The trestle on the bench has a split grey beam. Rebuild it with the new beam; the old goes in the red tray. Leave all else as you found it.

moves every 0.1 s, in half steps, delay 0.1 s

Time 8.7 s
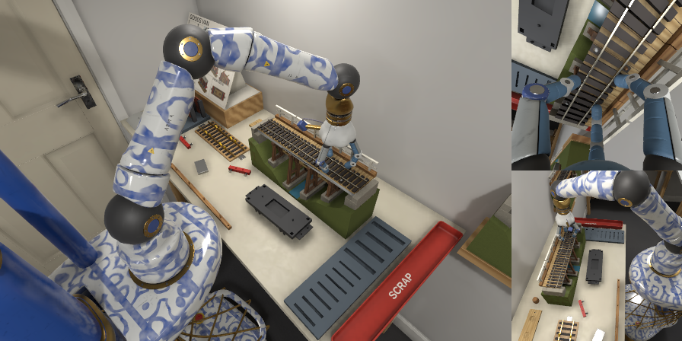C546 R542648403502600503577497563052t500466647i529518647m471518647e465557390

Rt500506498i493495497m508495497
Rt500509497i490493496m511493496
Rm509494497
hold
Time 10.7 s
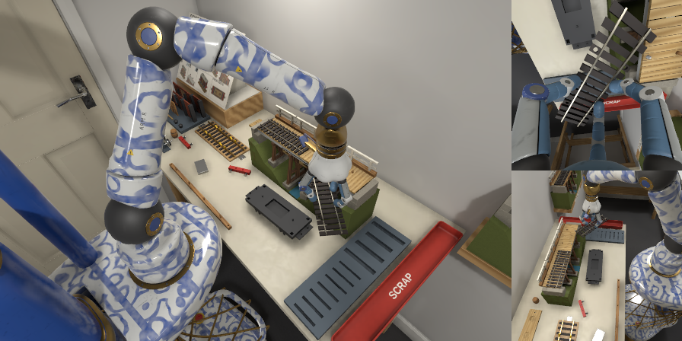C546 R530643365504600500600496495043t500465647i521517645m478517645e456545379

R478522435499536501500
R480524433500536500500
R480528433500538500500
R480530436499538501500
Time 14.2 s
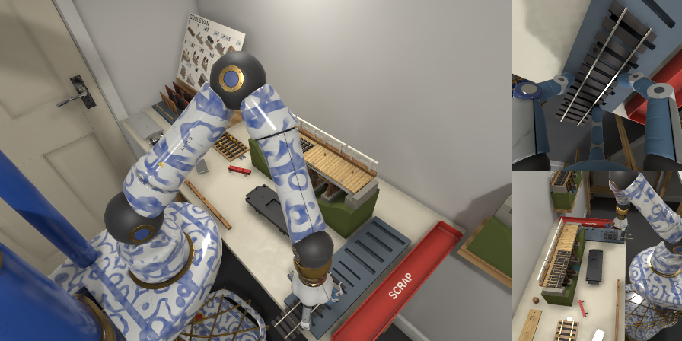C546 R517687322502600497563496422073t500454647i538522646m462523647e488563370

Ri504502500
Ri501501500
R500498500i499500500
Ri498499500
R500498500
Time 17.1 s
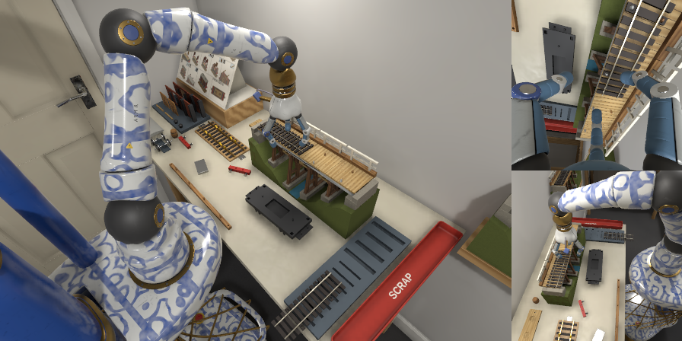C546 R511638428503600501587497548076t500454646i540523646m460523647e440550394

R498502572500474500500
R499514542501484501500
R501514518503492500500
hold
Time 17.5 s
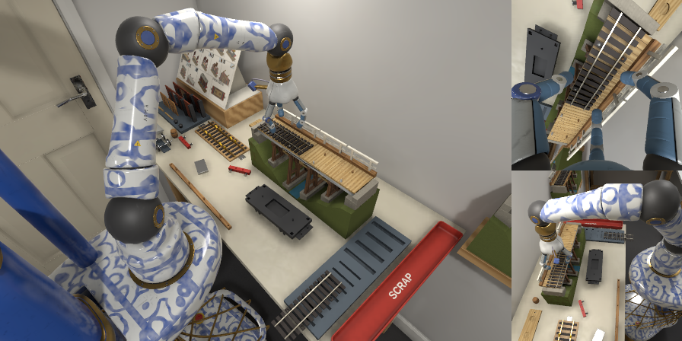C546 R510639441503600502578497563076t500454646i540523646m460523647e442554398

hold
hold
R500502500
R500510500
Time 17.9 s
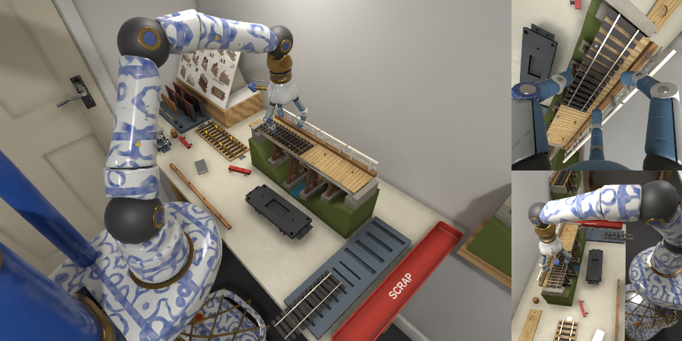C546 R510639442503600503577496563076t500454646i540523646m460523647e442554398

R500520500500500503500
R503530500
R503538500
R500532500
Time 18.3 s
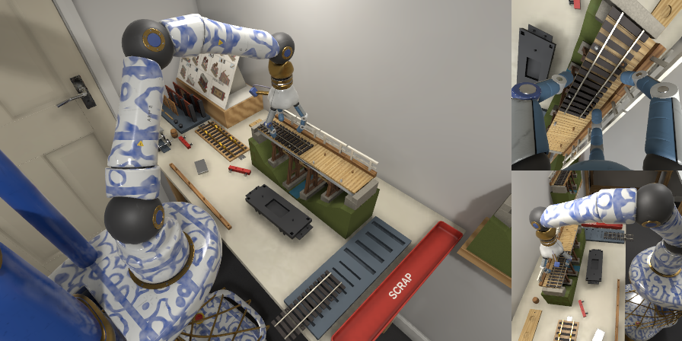C546 R511645442502600502577497563076t500454646i540523646m460523647e443556400

R499522499
hold
R500502500
hold
R500502500t500506500i495497500m505497500
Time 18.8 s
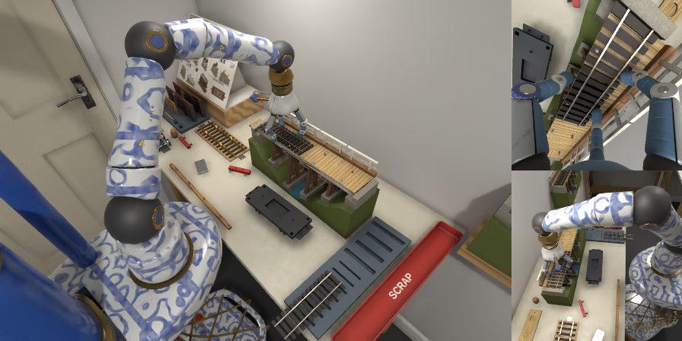C546 R511648442502600502577497563076t500454646i540523646m460523646e444557401

Rt500511500i490495500m510494500
Rt500512500i490494500
Rt500512500i490494500m510494500
Rt500505500i490494500m510494500
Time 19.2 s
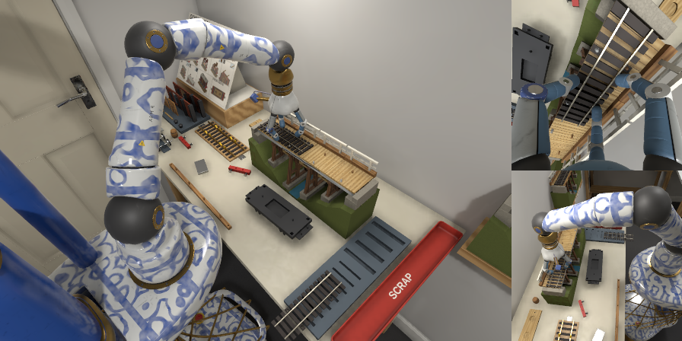C546 R511648442502600502577497563055t500466647i531518647m468519647e444557401

Rt500501500i499499500m501499500
Rt500505498i496497498m503497498
Rt500509497i492494496m507495497
Rt500511497i489492496m510493497
hold
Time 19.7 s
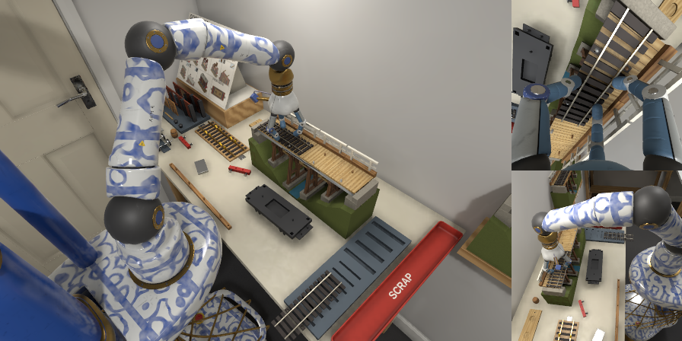C546 R511648441502600503577497563049t500466647i526518645m473518645e444557401

hold
Ri495493498
hold
hold
R500486500
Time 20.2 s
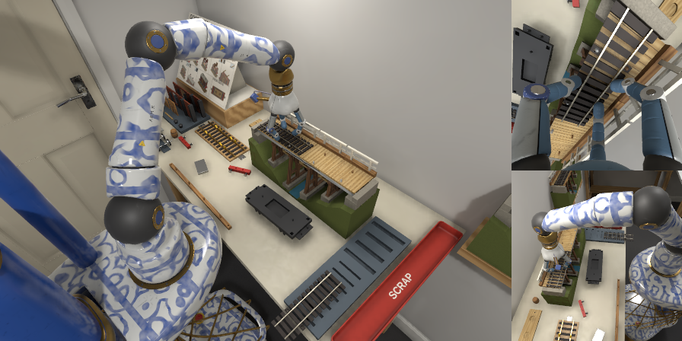C546 R511648441502600502577497563045t500466647i523518645m476518645e444557401

R500466497e490492496
R500450489500504500500e487484487
R499444476500510500500
R502452448500520500500
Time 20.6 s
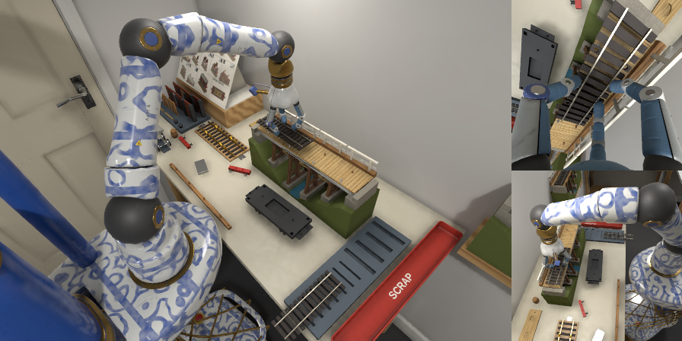C546 R511639439502600503580497560044t500466647i521517645m478517645e442553398

R502470422500530500500
R503488411500534500500
R504502407497536500500
R503512405497536500500
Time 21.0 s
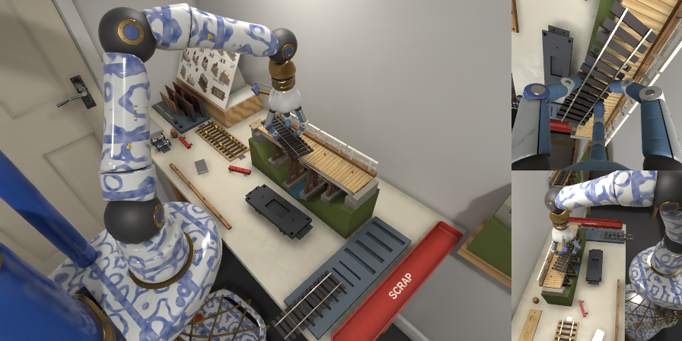C546 R511635423503600502590496542044t500466647i521517645m478517645e440547390

R503520405500536500500e492484474
R503524405500536500500
R503526405497536500500
R504528407497536500500
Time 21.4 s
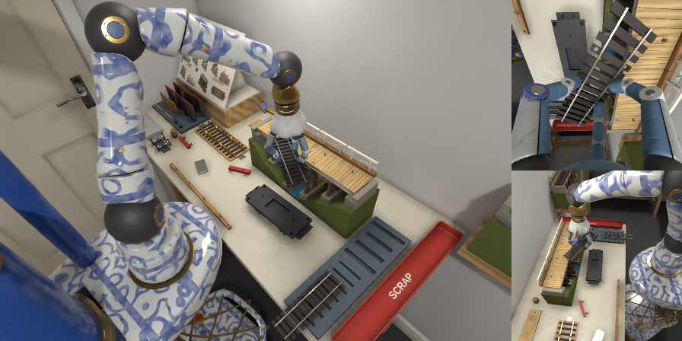C546 R512641399503600501599497512044t500466647i521517645m478517645e438543383

R504532404499536501500
R503532405499536501500
R503534405499536499500
R503536405499536499500
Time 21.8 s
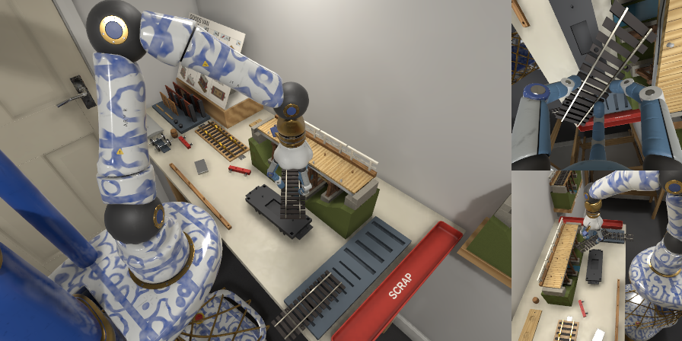C546 R513648378503600500599497484044t500466647i521517645m478517645e442542380

R503536408499536501500e532510505
R504538407497536500500e541514508
R504540407499536499500e548514501
R501540407500534500500
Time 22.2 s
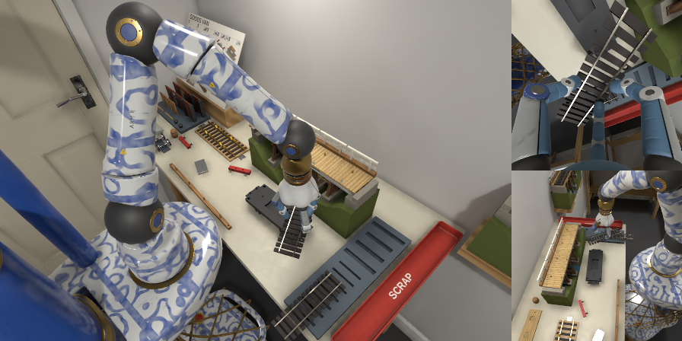C546 R514657357503600499590497457044t500466647i521517645m478517645e452544380

R503544408497534500500
R504548410499534499500
R504550412499534499500
R502554417499532499500
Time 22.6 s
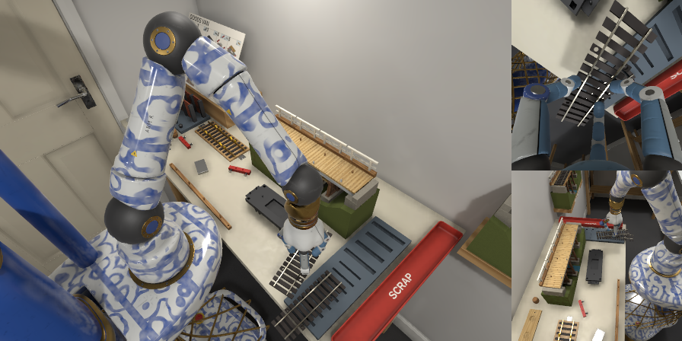C546 R515668337503600498576497435044t500466647i521517645m478517645e467549376

R501560424500528500500
R501560443500520500500e570540477
R500554466499514499500
R500540486
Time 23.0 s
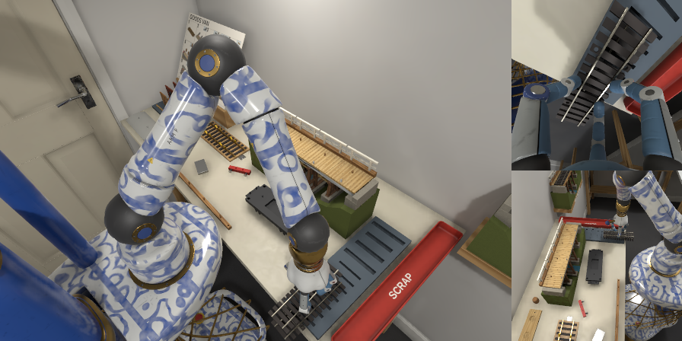C546 R515680325502600498565497424044t500466647i521517645m478517645e480556371

R500524497
R500512500
hold
hold
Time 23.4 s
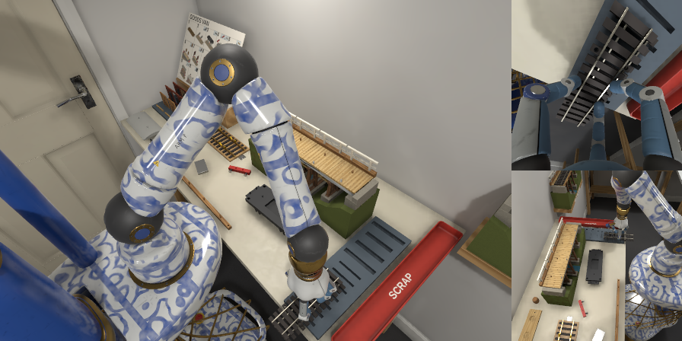C546 R515684324503600497564496423043t500466647i521517645m478517645e485559369

hold
Rt500509497i498495499m501496499
R501500501t500501499i506500501m494500501
R501498501t500492500i515505502m486505502
Rt500488500i518506502m483506502
R499498501t500488500i514505501m486505501
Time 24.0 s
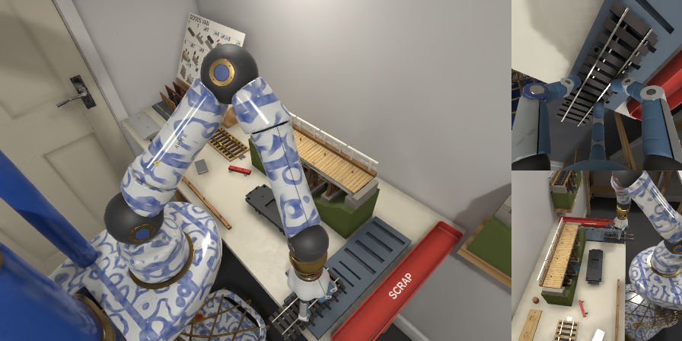C546 R515684324503600497564496423057t500462647i530520646m470520646e485559369

R500494500t500495500i507502500m493502500
R500476500
R500454503500498500500t500503500i497498500m503498500
R508434517500490503500t500508500i492495500m508495500
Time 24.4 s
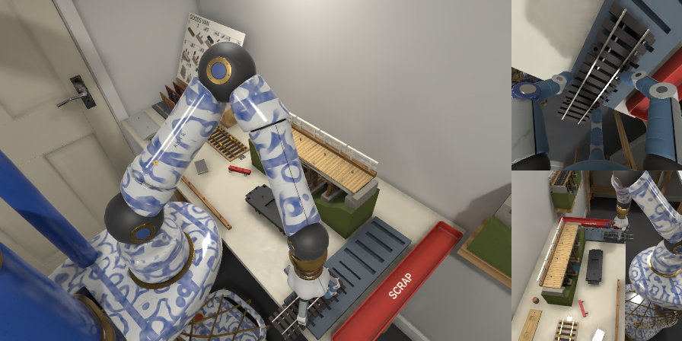C546 R515680324503600497564496423075t500454647i540523647m460523647e481556370

R521420536500480503500t500512500i490494500m510494500
R532424550499472501500t500512500i489494500m511494500
R537434561500466503500t500512500i489494500m511494500
R542444568500462503500t500502499i496498499m504498499e466490522
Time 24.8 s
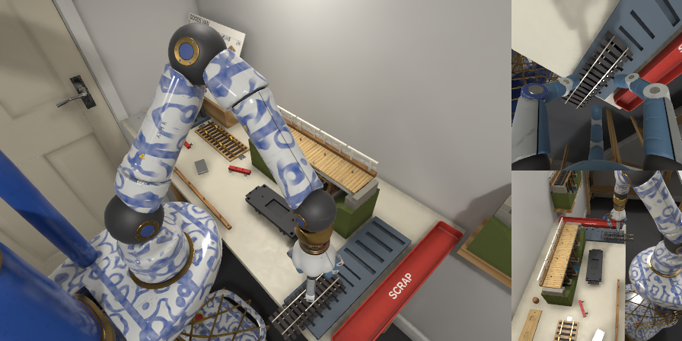C546 R519666331502600497574496433053t500466647i530517647m470517647e472551374

R542450568500460503500t500506498i492495497m508495497e474496519
R540456567501460501500t500504500i497498500m503498500e483498514
R542460566501462501500t500503500i497498500m504498500
R542462568501462501500t500505499i493496498m507496498
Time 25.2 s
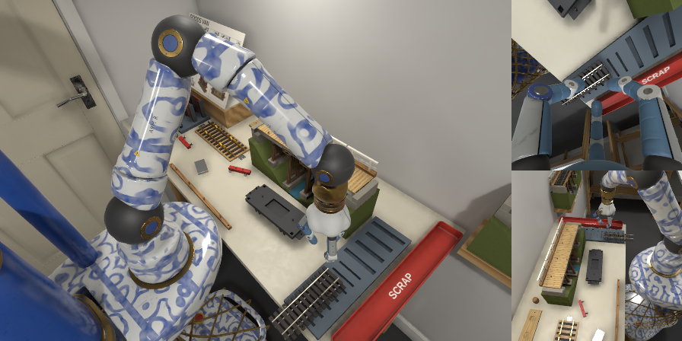C546 R529654347501600498592498461034t500474646i522512646m478512646e465549379

R539464566500462503500t500499500i500500501m500501500
R539466566500462503500t500502499i497498499m503498499
R540468567501462501500t500499502i504502502m496502502
R540468567501462501500i503502501
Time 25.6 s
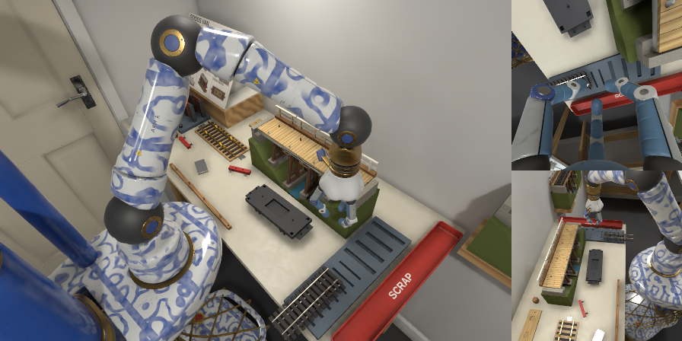C546 R538646362500600498599500489029t500476645i519511645m482511645e465550381

R539468566501462501500t500499501
R540470564501462501500
R542472566503462503500e524524513
R539474566501462501500
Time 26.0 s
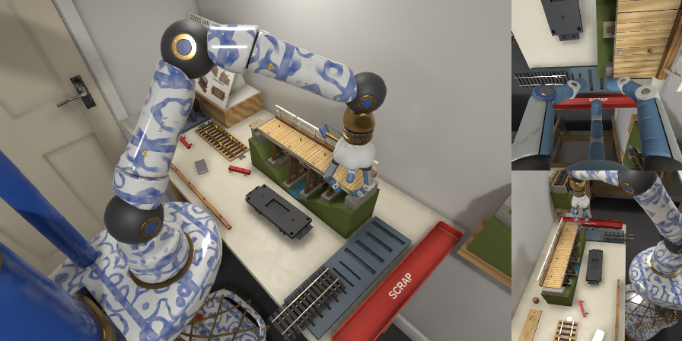C546 R546639377499600498598502518034t500475647i522512646m478512647e470555383

R539474566501462501500
R540476567501462501500
R540482564501464501500
R536490560501466501500
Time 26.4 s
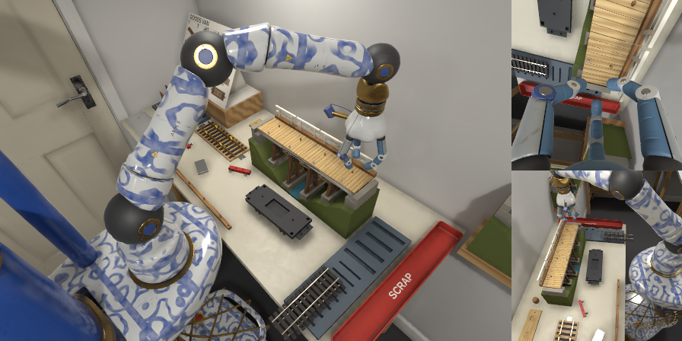C546 R555633392498600498589503546034t500475647i522513647m478512647e477562385

R532498553501470501500
R524508536501478501500
R512516519501488499500
R504512507501496499500
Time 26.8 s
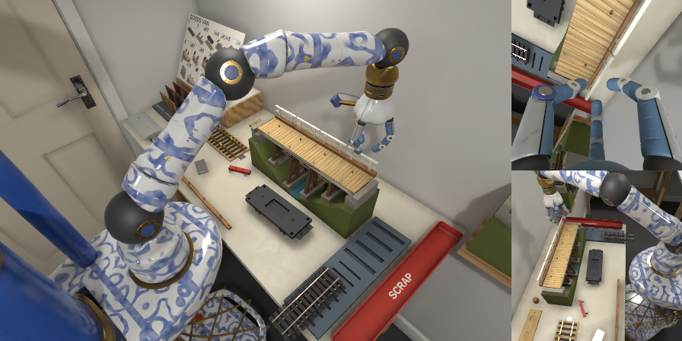C546 R561634402497600497578504563034t500475647i522513647m478512647e484569386

hold
R500500500
hold
hold
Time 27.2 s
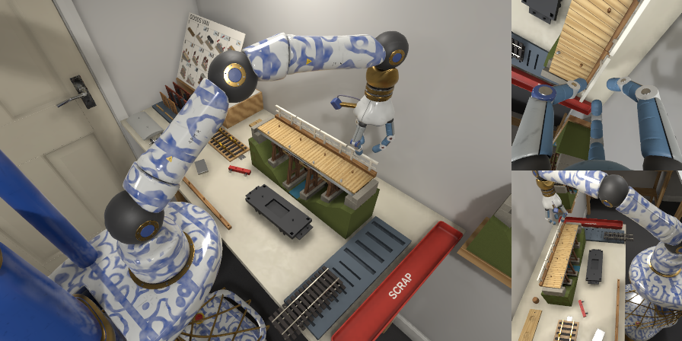C546 R561635402497600498577504563034t500475647i522513647m478512647e484569386

R500504500499500504500
R501510499494500508500
R503520500493500510500
R501534501494500508500
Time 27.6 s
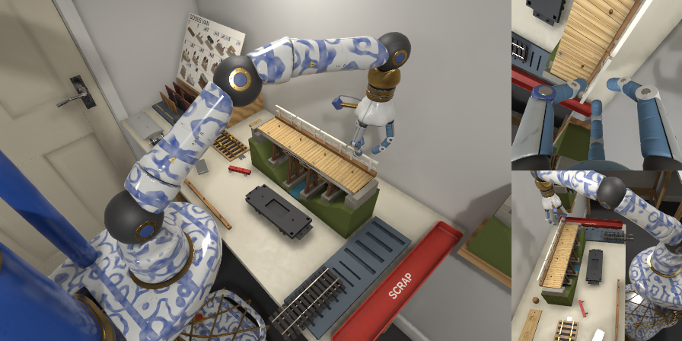C546 R561637402492600494577510563034t500475647i522513647m478512647e487574386

R500550500
R500558500499500501500
R499548499
R499530499
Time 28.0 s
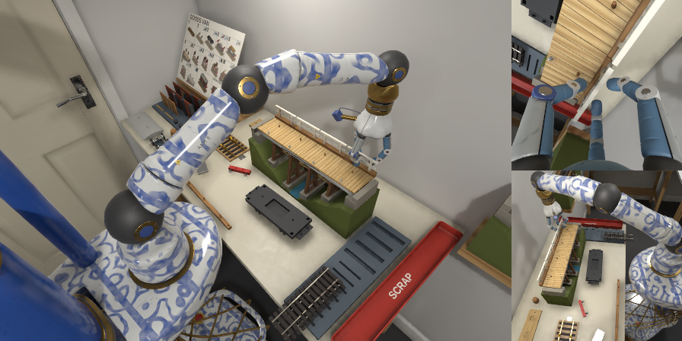C546 R561648402490599492577513563034t500475647i522513647m478512647e489578388

R499512499
hold
R500500500
Rt500503500i498499500m503499500
Rt500505500i496498500m504498500
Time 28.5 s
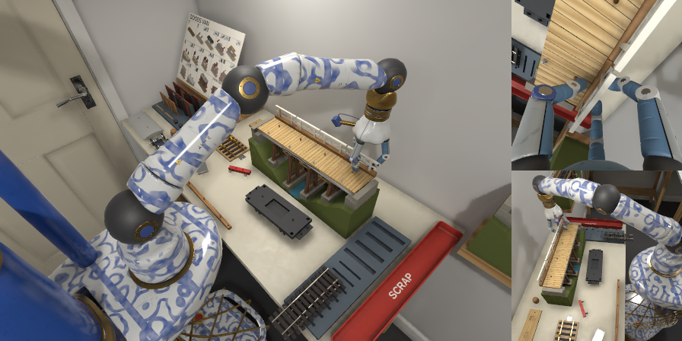C546 R561650402490599493577513563034t500475647i522513647m478512647e489578388

Rt500505500m505497500
R499500499t500505500i496497500m504497500
Rt500505500i496497500m505497500
Ri496497500
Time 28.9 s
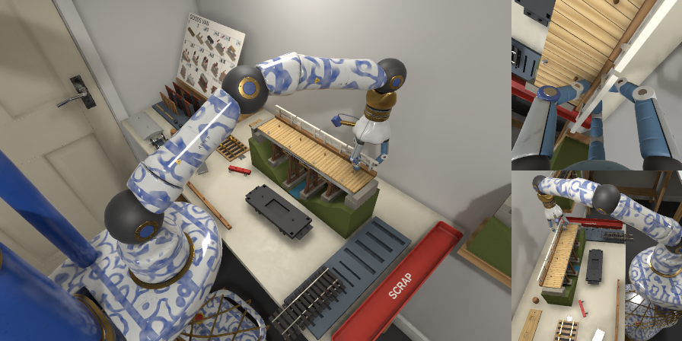C546 R561650402490599493577513563023t500481647i518510647m483510647e489578388

Rt500503499i496498498m505497498
R500500500t500506496i492495495m508494495
Rt500509495i491494494m509493494
Ri494494496
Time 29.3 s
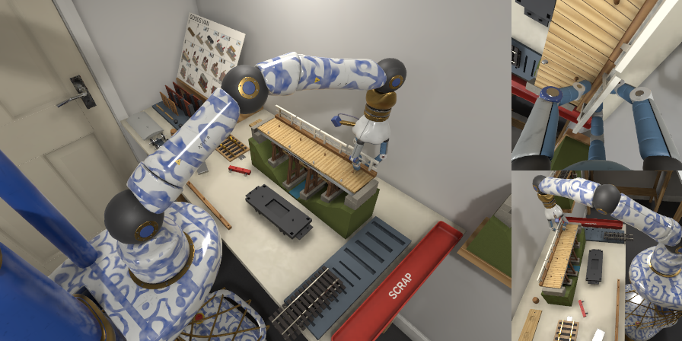C546 R561650402490599493577513563015t500482646i512509645m488508645e489578388

Rt500510496i497495498m504494497
Ri498494498
Ri499494498m502493497
R500498500
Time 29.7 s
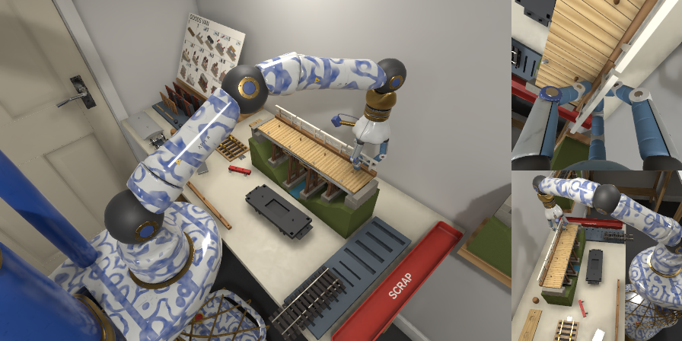C546 R561650402490599493577513563013t500483646i510508644m490508644e489578388

R500492500e499502504
R500482500t500509496i500493499m501492498
R499474501
R499466496
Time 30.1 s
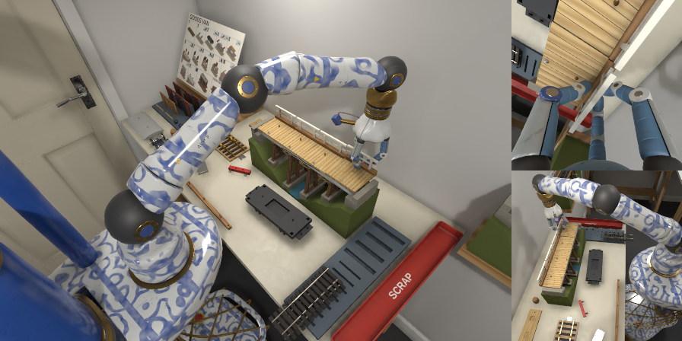C546 R561648402490599493577513563013t500482646i511508644m490508644e488577388

R497462480
R495460460i495495496m506495496
R492460435
R490464412
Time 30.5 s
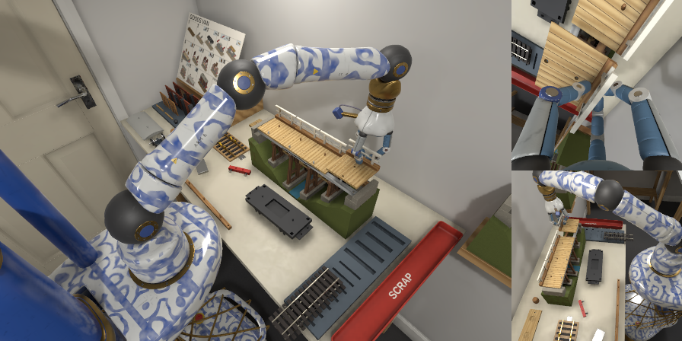C546 R560639396490599493577512563012t500482646i510508644m491508644e486570384

R487470404
R486476402i497495498m502494498
R487494404499500499500e486472477
R488518405
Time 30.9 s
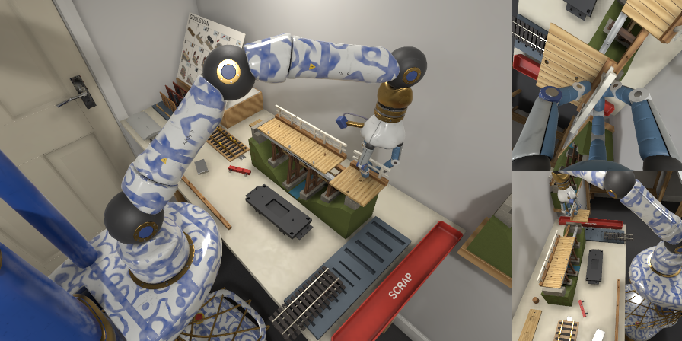C546 R558634375490599493577512563011t500482646i509508643m493508643e482561378

R491548422
R492572438
R495588455
R496594470i497495498m503494497
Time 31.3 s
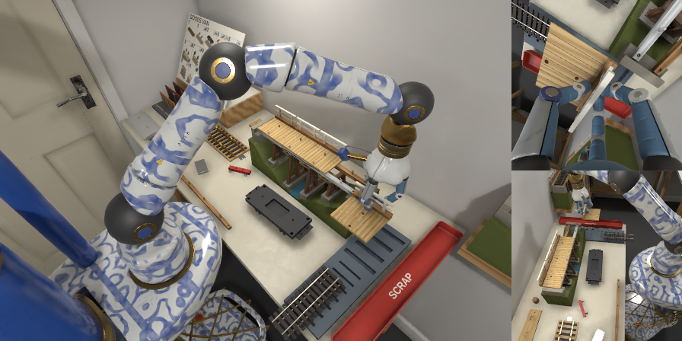C546 R556646358491599493577512563011t500482646i509508643m492508643e485562375

R499596479
R499600484e527538510
R497600489e528542512
R497596494499498499500
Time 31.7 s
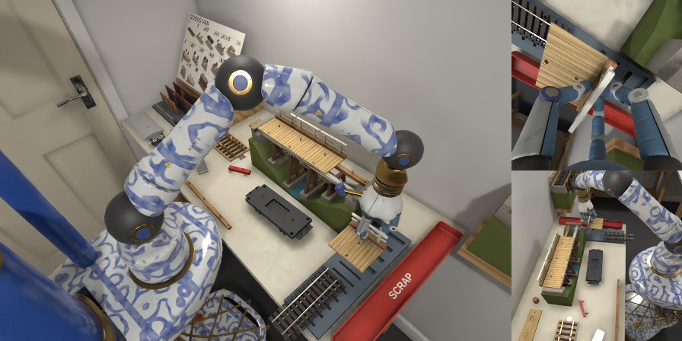C546 R555668354490599493577512563011t500482646i509508643m493508643e491571376

R499582496
R500562500
R500542500
R500526500
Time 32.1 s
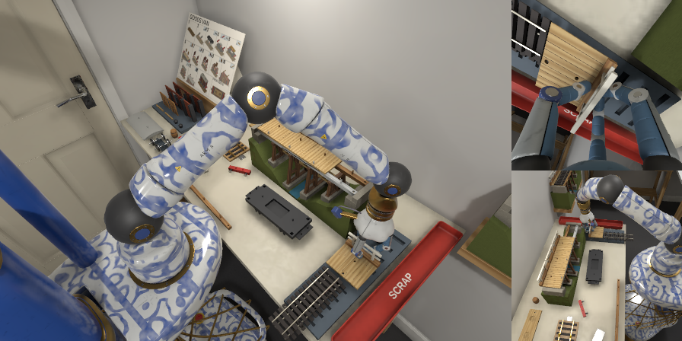C546 R555685353491599492576512563011t500482646i509508643m493508643e496578377

R500510500
R500502500
hold
hold
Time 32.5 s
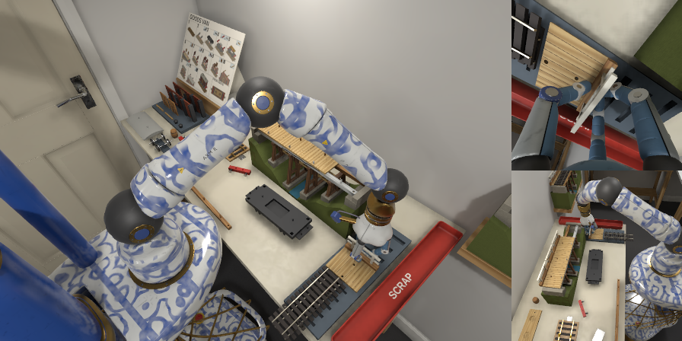C546 R555687353491599492576512563011t500482646i509508643m493508643e496578377

R500500500t500504498i498497499m501497499
R500498500t500499500i499500500m501500500
Ri501501500m499501500
R500494500t500499500i502501500m498501500
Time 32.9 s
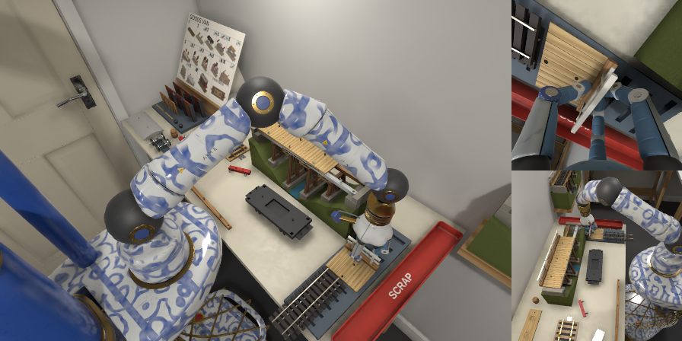C546 R555687353491599492576512563012t500481646i508508643m493508643e496578377

R500480500503500497500t500498500i503501500m497501500
R500462500504500496500t500498500i503501500m497501500
R499438499507500493500t500495500i507503502m492503502
R499418499507500490500i508503503m491503503e463444491
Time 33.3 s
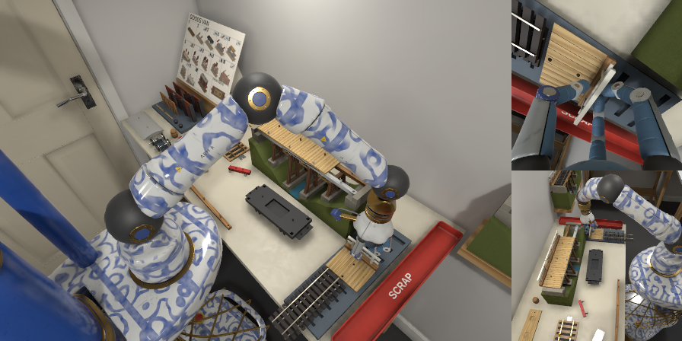C546 R555681353494600494577509564018t500479647i511510643m490510643e493571375

R497408500i508502503m491502503
R497406506
R500404511i503501501m496501501
R497404517
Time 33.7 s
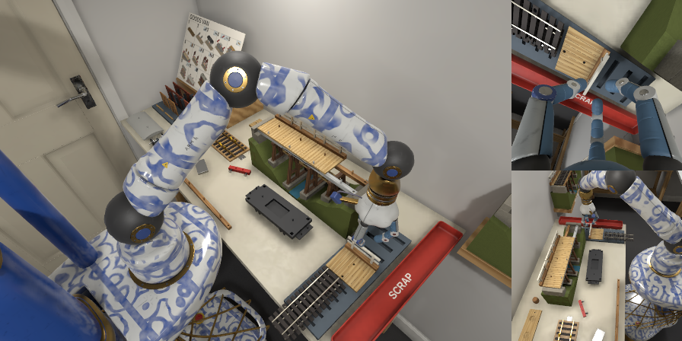C546 R555660354498600497577504564032t500475647i520512646m480512646e484561373

R495404527i502500500
R495408538i501500500m499500500
R495416552e470480512
R492428564501502501500e473488518
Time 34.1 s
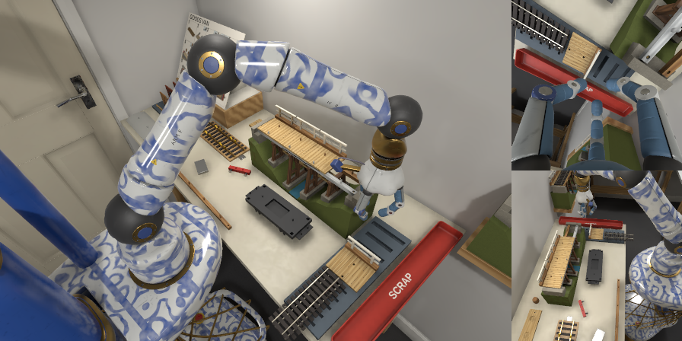C546 R554639361498600497577504564034t500475647i521512647m478513647e477554374

R491446579
R489460589
R486478595
R486492597
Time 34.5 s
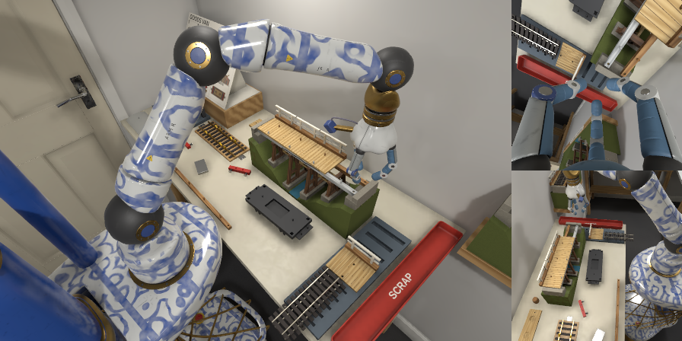C546 R552629376497600497577504563034t500475647i521512647m478513647e473554378

R487502599
R487506599
R487510599
R487512596
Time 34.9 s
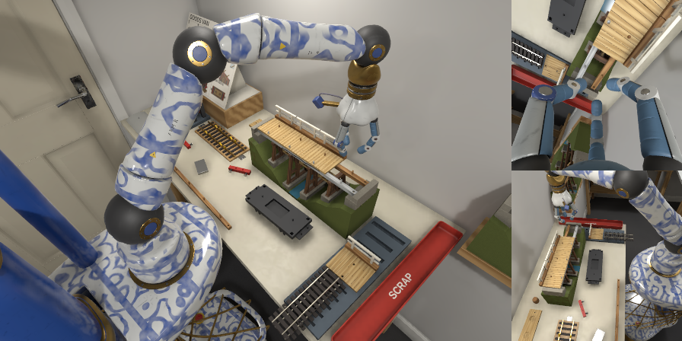C546 R548629401497600497578504563034t500475647i521512647m478513647e471558387

R489516589503500500500
R489520578
R492520552
R497518528e498516518
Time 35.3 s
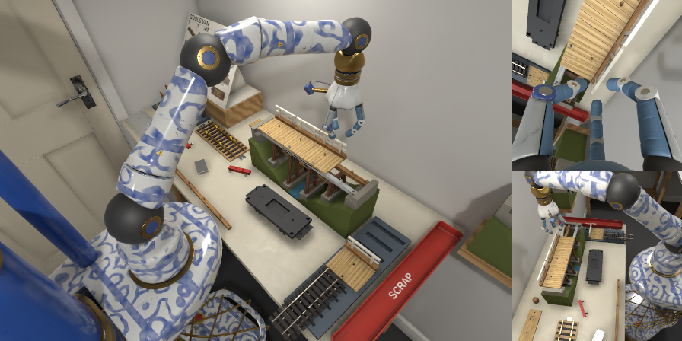C546 R546633419497600497577504563034t500475647i521512647m478513647e472564393

R498512510
hold
hold
hold
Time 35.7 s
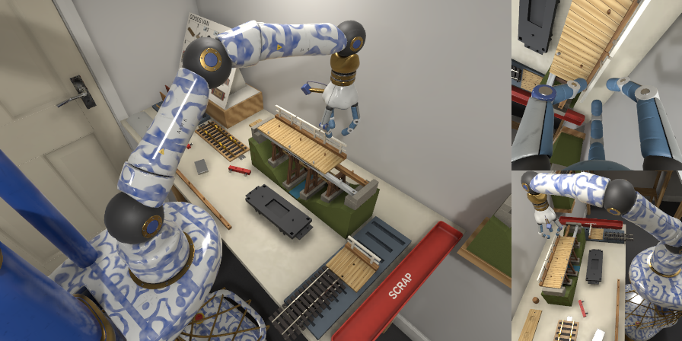C546 R545635422497600498577504563034t500475647i521512647m478513647e471565394

R501502499497500503500
R503508500494500508500
R503522500493500510500
R501536501494500508500
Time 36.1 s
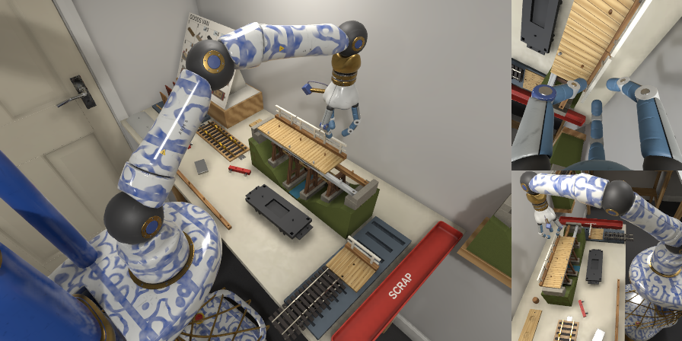C546 R546636421493600495577509563034t500475647i521512647m478513647e475569395

R500550500497500506500
R500558500
R499548499
R497530500
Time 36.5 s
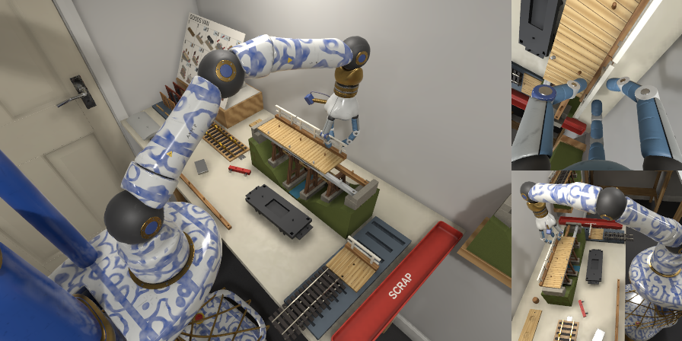C546 R546647421489599493577513563034t500475647i521512647m478513647e477573397

R497514500
hold
hold
Rt500503500i497498500m502499500
Rt500505500i496497500m504497500
